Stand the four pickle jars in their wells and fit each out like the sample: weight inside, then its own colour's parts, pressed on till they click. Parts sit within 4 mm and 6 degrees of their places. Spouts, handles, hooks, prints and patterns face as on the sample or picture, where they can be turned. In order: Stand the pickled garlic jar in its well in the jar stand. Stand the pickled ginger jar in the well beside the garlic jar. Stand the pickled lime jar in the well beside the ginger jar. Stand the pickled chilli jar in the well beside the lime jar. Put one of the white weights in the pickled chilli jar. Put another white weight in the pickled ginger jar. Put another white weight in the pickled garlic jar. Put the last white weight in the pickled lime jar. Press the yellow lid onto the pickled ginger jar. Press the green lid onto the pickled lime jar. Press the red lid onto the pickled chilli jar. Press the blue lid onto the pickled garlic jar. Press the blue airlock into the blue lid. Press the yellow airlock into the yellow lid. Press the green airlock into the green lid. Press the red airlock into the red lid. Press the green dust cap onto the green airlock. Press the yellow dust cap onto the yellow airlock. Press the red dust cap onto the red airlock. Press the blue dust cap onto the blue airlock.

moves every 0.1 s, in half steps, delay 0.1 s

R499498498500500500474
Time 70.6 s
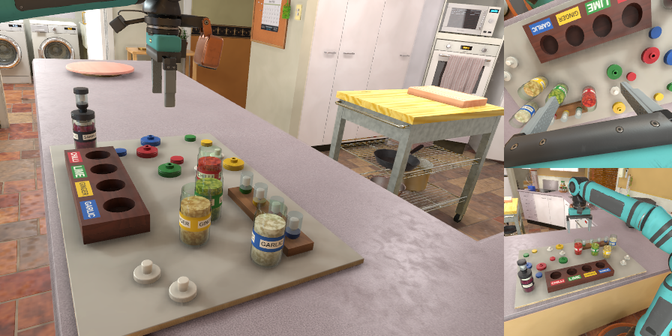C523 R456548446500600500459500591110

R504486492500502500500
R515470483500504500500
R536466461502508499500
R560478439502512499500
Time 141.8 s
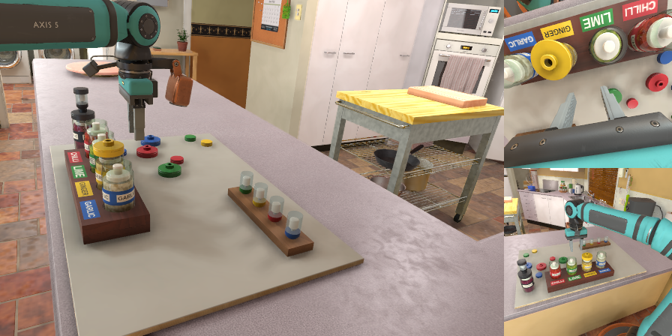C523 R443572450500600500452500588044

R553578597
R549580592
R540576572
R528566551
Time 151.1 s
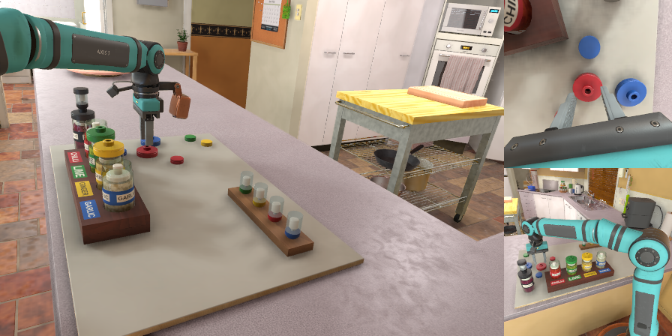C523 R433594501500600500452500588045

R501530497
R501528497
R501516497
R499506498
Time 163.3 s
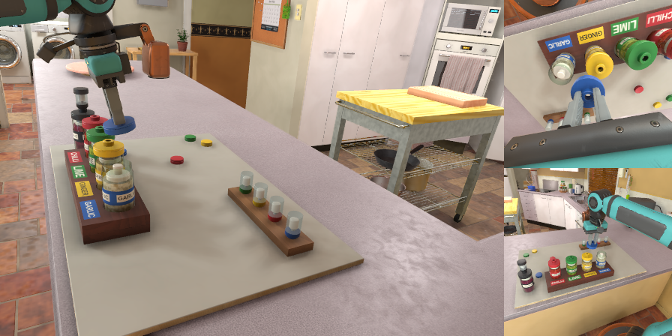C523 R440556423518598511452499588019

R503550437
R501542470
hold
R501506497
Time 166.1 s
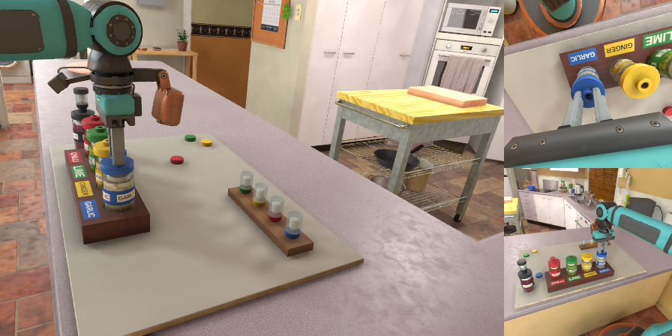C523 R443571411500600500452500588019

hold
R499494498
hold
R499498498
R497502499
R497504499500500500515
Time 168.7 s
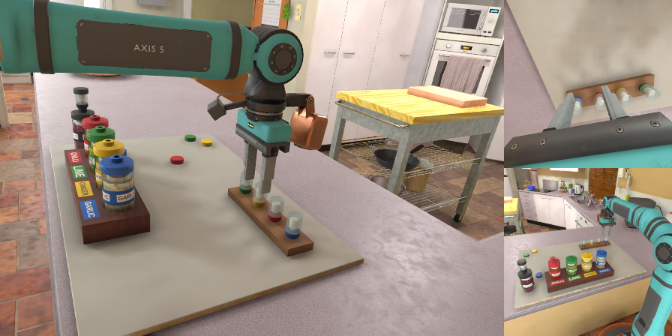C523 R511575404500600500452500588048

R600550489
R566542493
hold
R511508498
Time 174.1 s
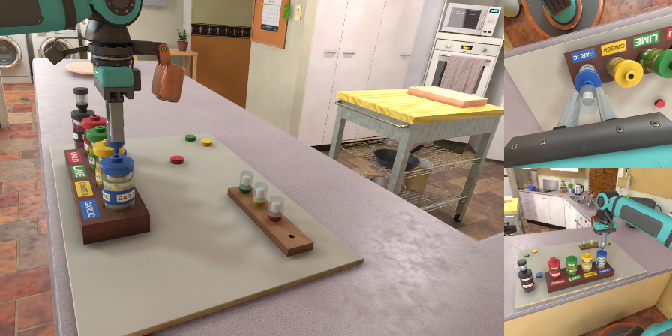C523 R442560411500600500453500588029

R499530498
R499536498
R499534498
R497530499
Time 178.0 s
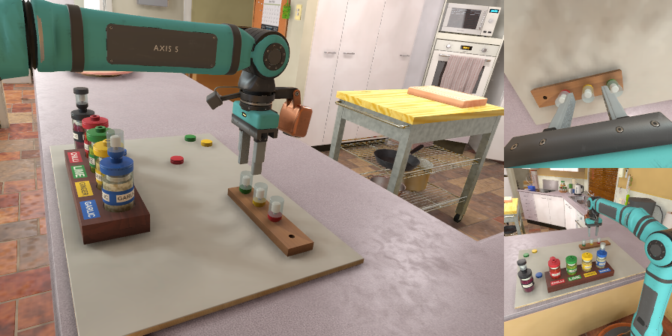C523 R507578430499600500452500588048

R526530506
R508512502
hold
hold
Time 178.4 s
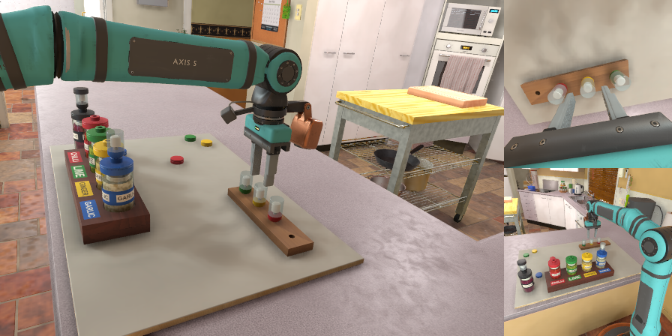C523 R513584431500600500453500588048

R499526498
R499552498
R499564498
R499554498
R499532498
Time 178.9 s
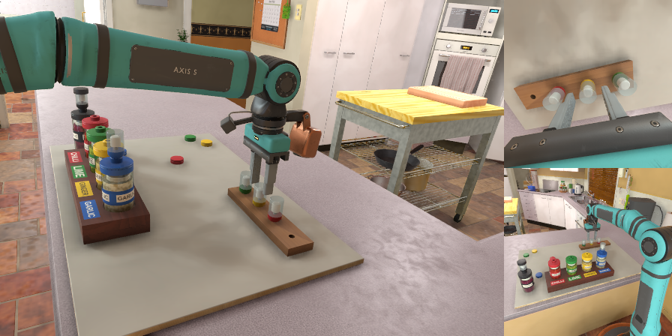C523 R513590431500600500453500588048

R499518498
hold
hold
hold
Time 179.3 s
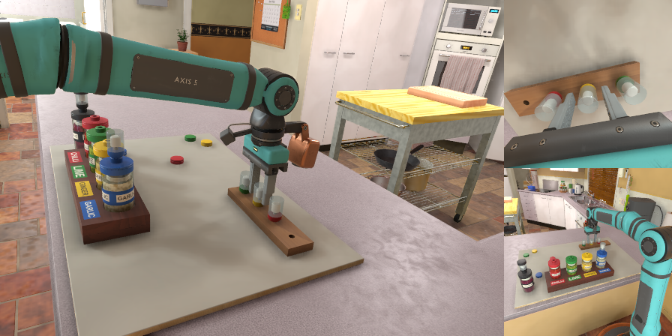C523 R513595431500600500453500588048

R497498499500500500460
R497498499500500500460
R497498499500500500460
R499498498500500500471
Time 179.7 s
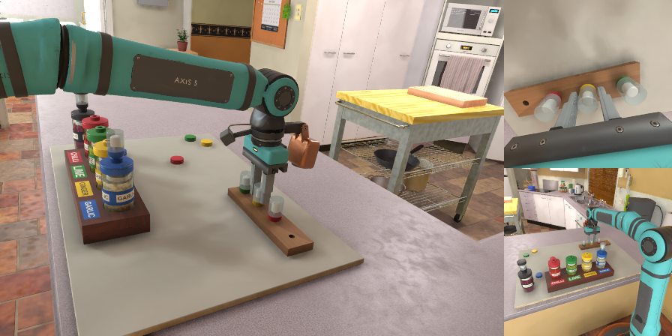C523 R513595431500600500453500588029

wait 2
R499482498
R499454498
R482422498
R454402497
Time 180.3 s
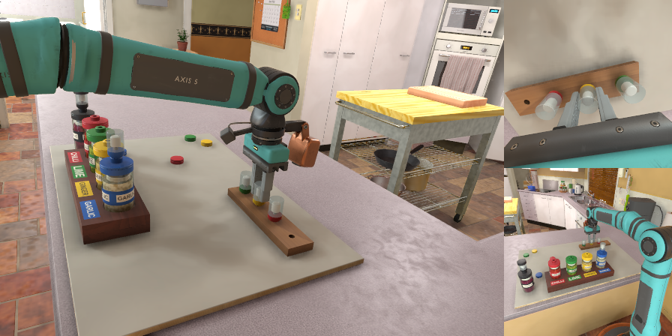C523 R513593431500600500453500588029

R418400498
R391412497
R372430498
R365444498
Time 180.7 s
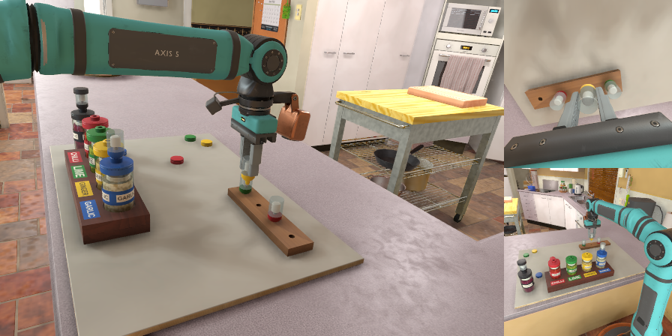C523 R503578431500600500452500588029

R360450497
R360452497
R358454496
R360454497
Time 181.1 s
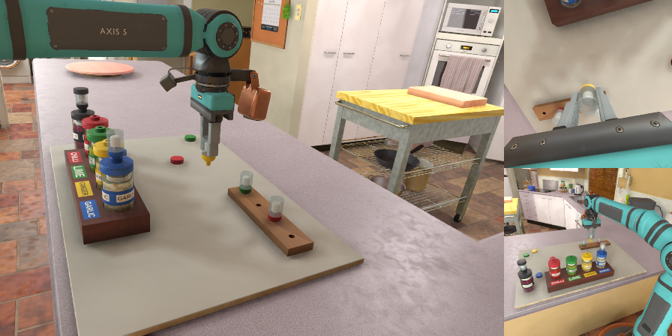C523 R481570431500600500453500588029

R360454497
R360454497
R358456499
R357460497
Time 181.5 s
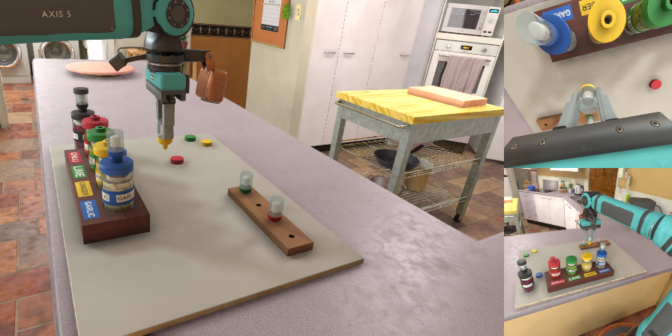C523 R458562431501600500453500588029

R371472497
R393490496
R428504498
R461508500
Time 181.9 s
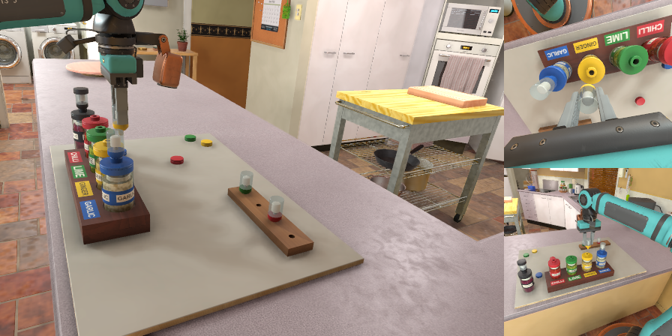C523 R437558430501600500452500588029

hold
R494500499
hold
hold
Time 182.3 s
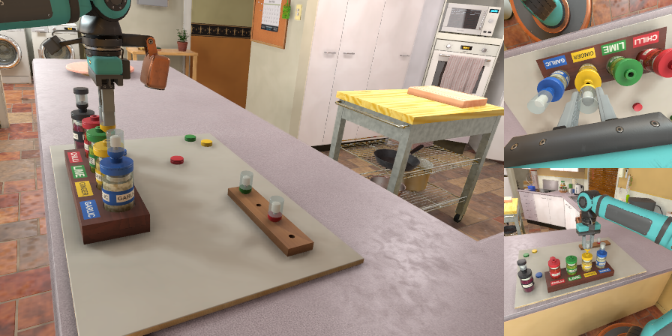C523 R432559431500600500453500588029

hold
R497504499
R497512499
R497520499
R497524499
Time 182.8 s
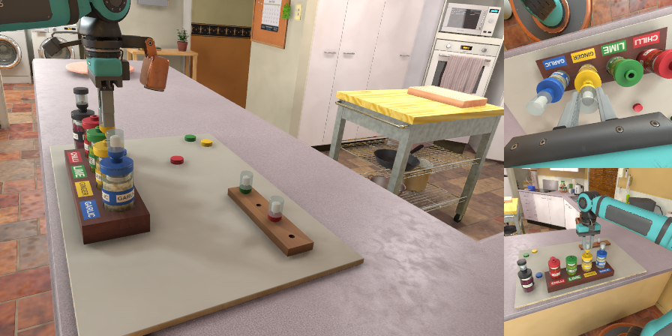C523 R432560431500600500453500588029

R497530499
R497534499
R499534498
R499530498
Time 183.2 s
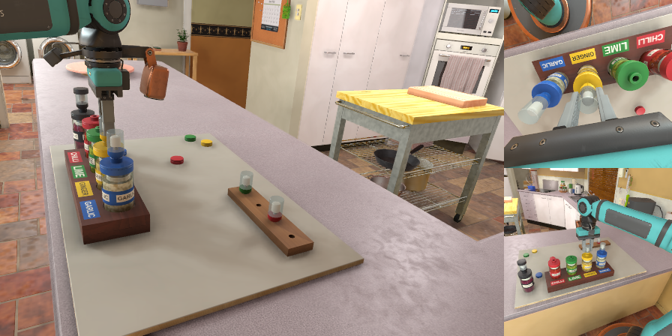C523 R432564431500600500453500588029

R497530499
R497528499
R497510499
R497492499
R497488499
hold
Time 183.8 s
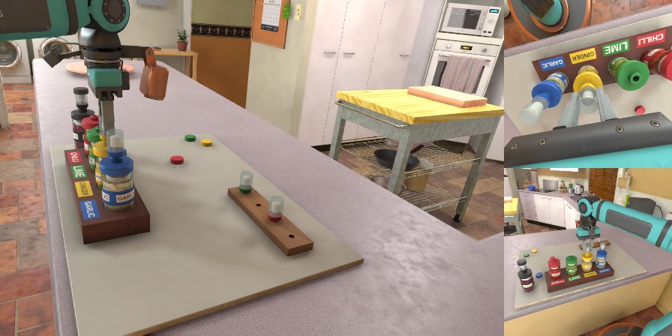C523 R432564430500600500453500588029

hold
hold
hold
hold
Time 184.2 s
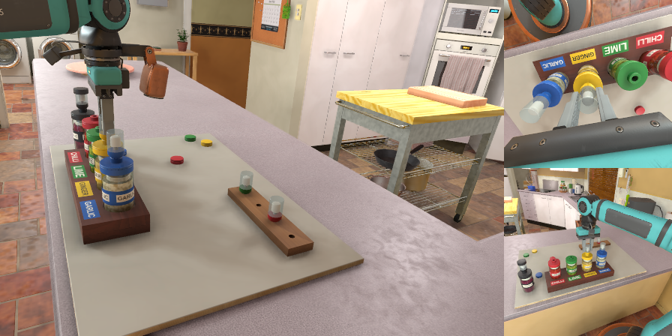C523 R432563431500600500452500588029

R499494498500506500500
R499494498500510500500
R499498498500512500500
R499504498500508500514
hold
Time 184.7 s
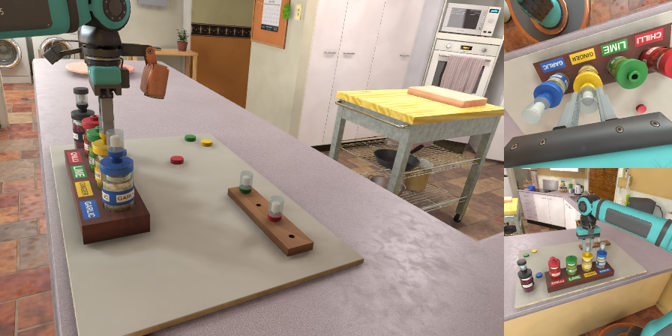C523 R432563430500600500456500590029

hold
hold
R497494499
R497468499
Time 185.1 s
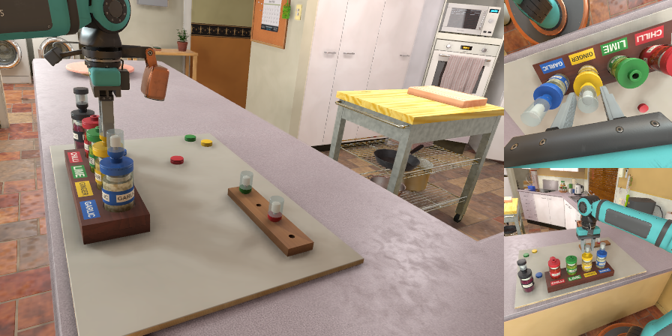C523 R432564430500600500458500591043

R500438500
R514418503
R533422506500498500500
R567454512
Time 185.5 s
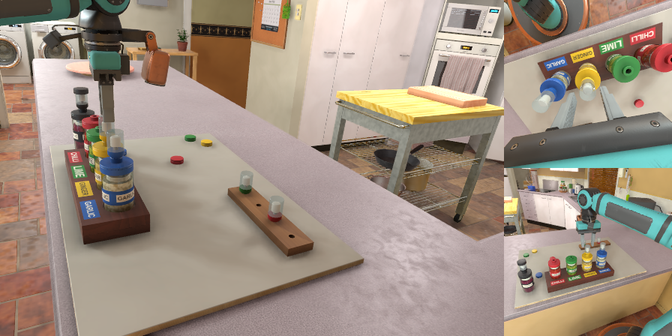C523 R433555431500600500458500591043

R599490519500496500506
R622526525
R630546527
R632556526499498498500
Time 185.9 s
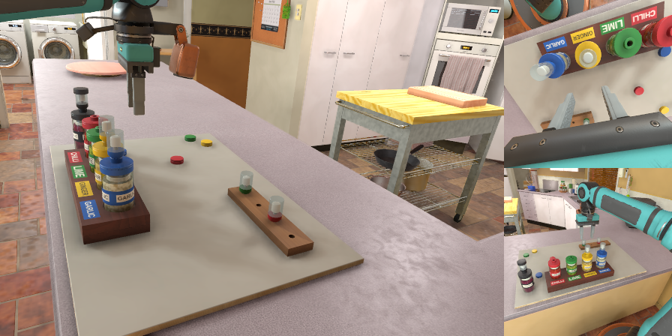C523 R448553434499600500456500590049

R634560524
R634562524499496498500
R635562526
R633562527502496499500
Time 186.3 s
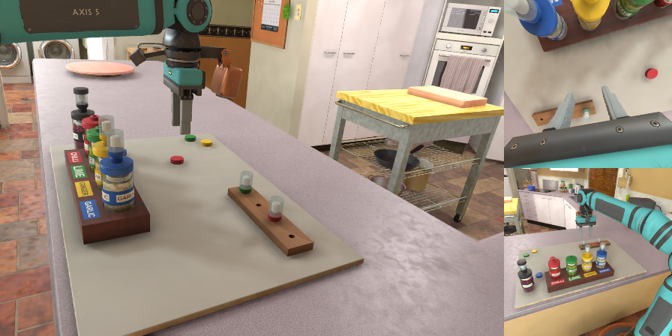C523 R470563439499600500455500589049

R632562526
R629566525502496499500
R624568524
R603568519
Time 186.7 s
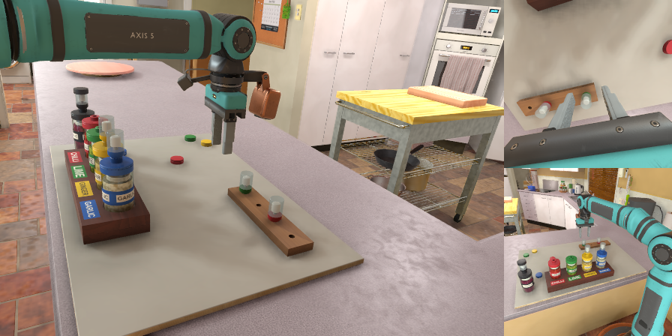C523 R492574443499600500453499588049

R575562514499498498500
R542542505
R518520502
hold
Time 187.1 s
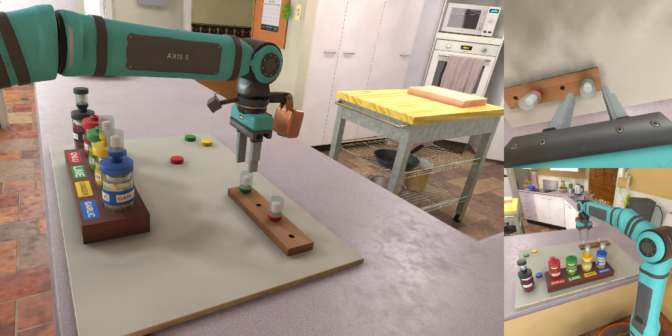C523 R504583445499600500452500588049

hold
hold
R499526498
R499552498
R499564498
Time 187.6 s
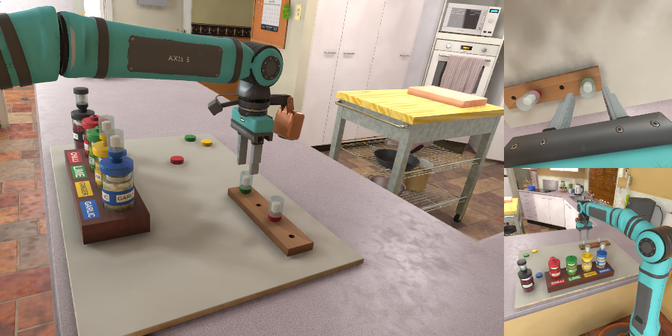C523 R505585446500600500452500588049

R499554498
R499534498502500499500
R499518498
hold
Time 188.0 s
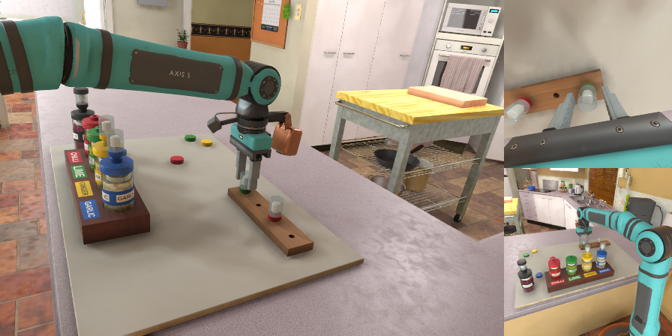C523 R505594446500600500452500588049

hold
hold
R499498498500500500460
R499498498500500500460
R499498498500500500460
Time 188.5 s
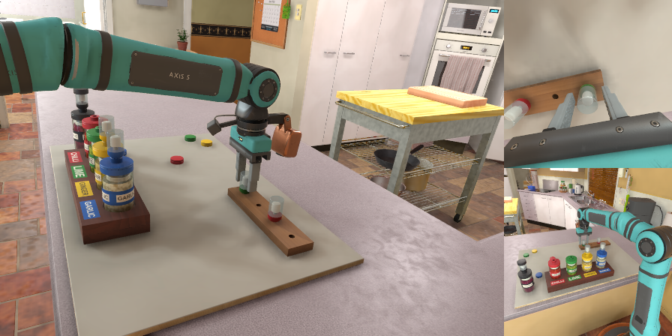C523 R505595446500600500452500588045

R499498498500500500490
R498484497500500500490
R498458497500500500490
R484428499
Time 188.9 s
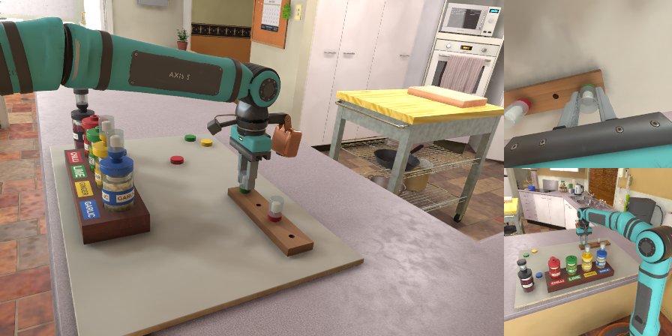C523 R505595445500600500452500588029

R464408501
R433406502
R405416503
R386430504
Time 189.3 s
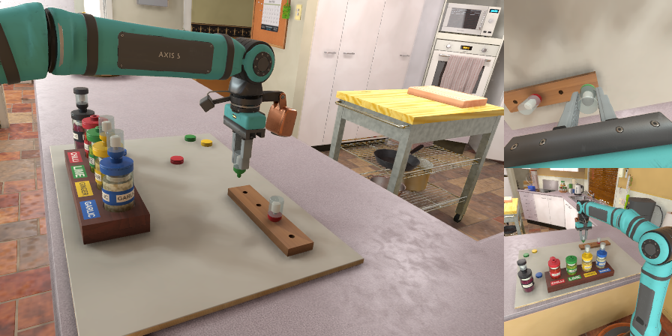C523 R499581446500600500452500588029

R374444504
R372452505
R370456505
R370458505
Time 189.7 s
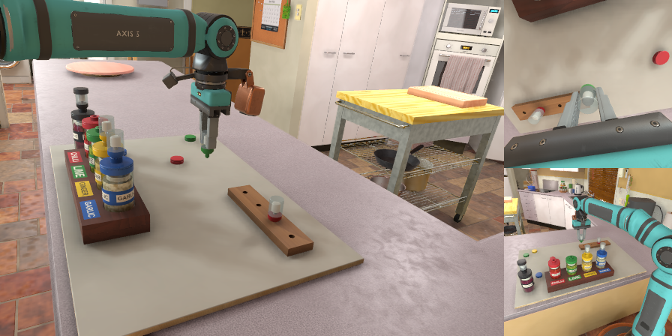C523 R479572447501600500452500588029

R369458503
R369458503
R370458505
R368458506
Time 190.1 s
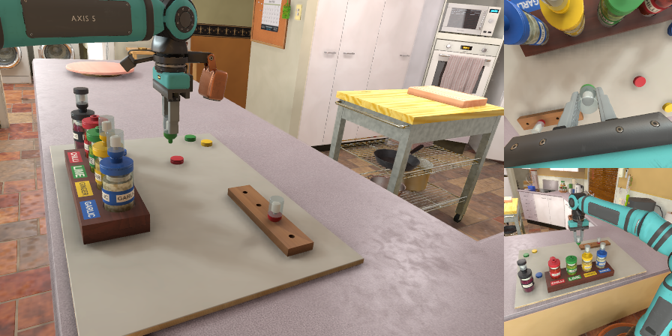C523 R458565448501600500452501588029

R368460506
R367462504
R370468505
R383478503
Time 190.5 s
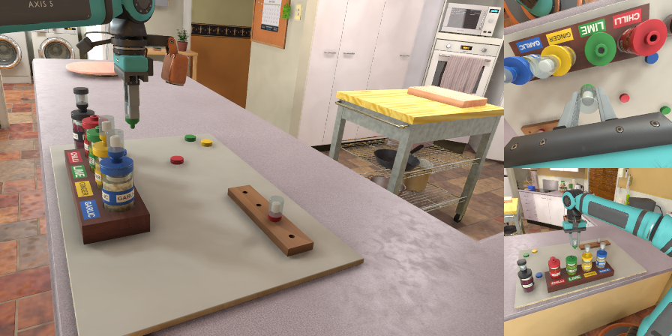C523 R436559449501600500452501588029

R405496503
R436506503
R465508502
hold
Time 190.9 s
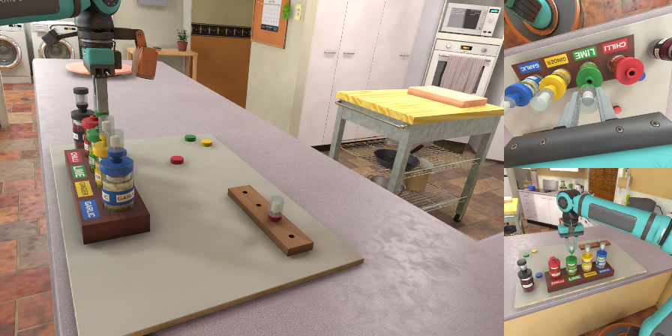C523 R422558450501600500452500588029

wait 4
R498496497
R499496496
hold
hold
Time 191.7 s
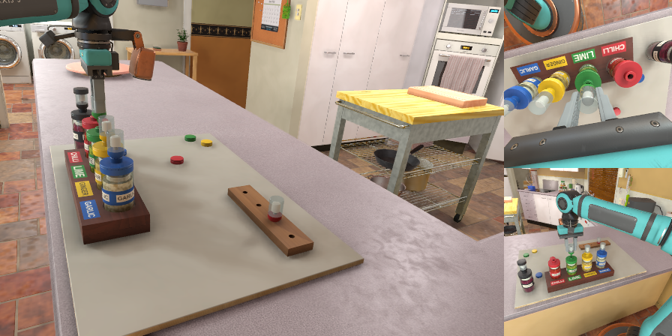C523 R421559450500600500452500588029

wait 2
R497506499
R497514499
R497522499
R497524499
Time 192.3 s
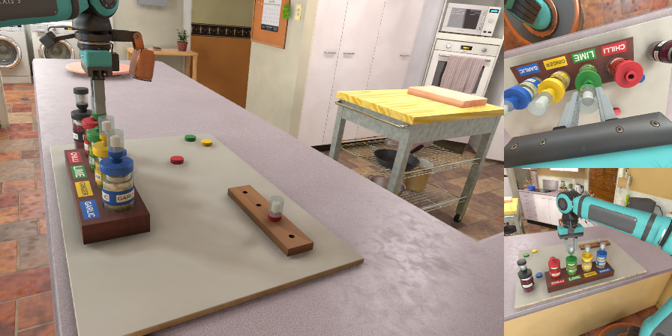C523 R421560450500600500452500588029

R498530497
R498534497
R498532497
R499530498
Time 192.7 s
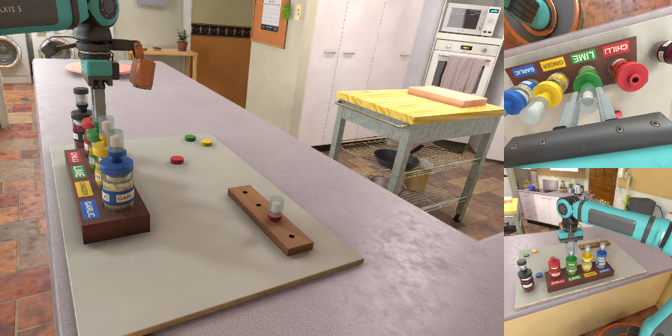C523 R421564450500600500452500588029

R497532499
R497528499
R497510499
R497492499
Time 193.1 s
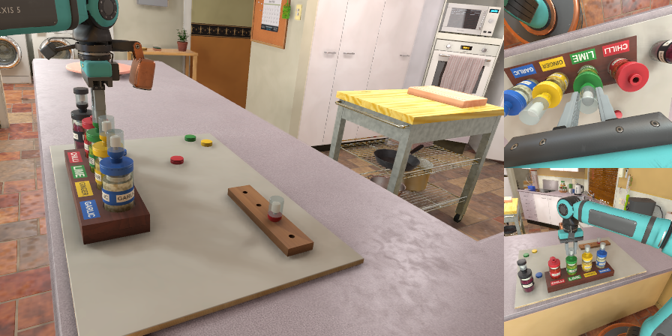C523 R421564450501600501452500588029

R497488499
hold
hold
hold
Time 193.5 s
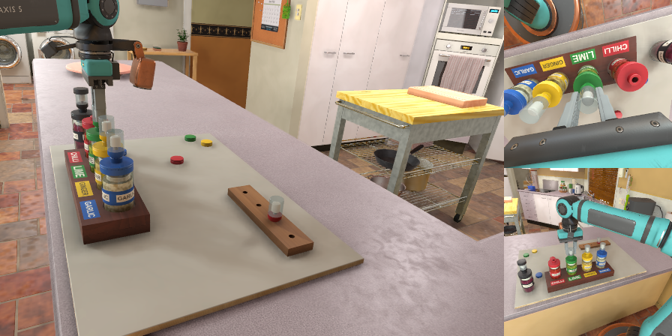C523 R421564450500600500452500588029

hold
R498494497
R498496497
R498502497
R498504497501500502514
hold
